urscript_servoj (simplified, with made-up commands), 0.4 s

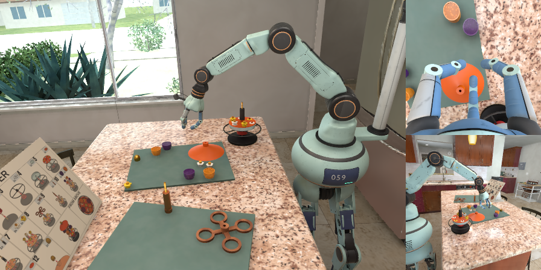R joints 100 38 84 12 38 108, -110 -660 1046, -3 -37 -93, -83 53 -18, 33, tips 0 -24 146, 21 12 147, -21 12 146. Torso joints 302. Base. Camera 1182 -528 1590, -91 -4 -42, -2 100 -6
servoj([1.7437, 0.6689, 1.4590, 0.2092, 0.6603, 1.8801])
rq_move(196)
set_thumb([0.000, -0.024, 0.146])
set_index([0.021, 0.012, 0.147])
set_middle([-0.021, 0.012, 0.146])
set_torso([0.302])
set_base([0.000, 0.000, 0.0000])

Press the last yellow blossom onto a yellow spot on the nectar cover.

servoj([1.6615, 0.8413, 1.2493, 0.2352, 0.5130, 1.4280])
set_index([0.021, 0.012, 0.146])
set_middle([-0.022, 0.013, 0.146])
